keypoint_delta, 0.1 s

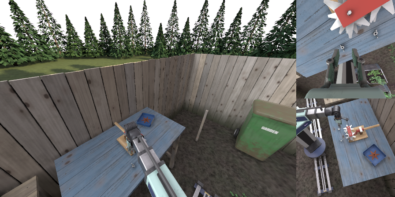R -113 701 465, 0 100 0, 94 0 34, 36. Base. Camera 840, 0 48 88, 100 0 0

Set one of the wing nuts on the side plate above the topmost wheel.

R497545458512500481490500518 B500500500
